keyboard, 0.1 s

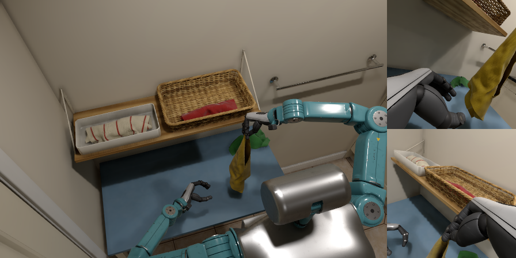R 174 928 682, -34 90 -26, -60 0 80, 0, tips 9 48 122, 19 34 118, 2 55 129. L 25 1204 577, 89 43 15, 17 0 -99, 37, tips 15 -21 124, 21 -73 125, 4 -73 125. Base. Camera 1386, -3 79 61, 100 3 0

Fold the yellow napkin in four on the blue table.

L> x1
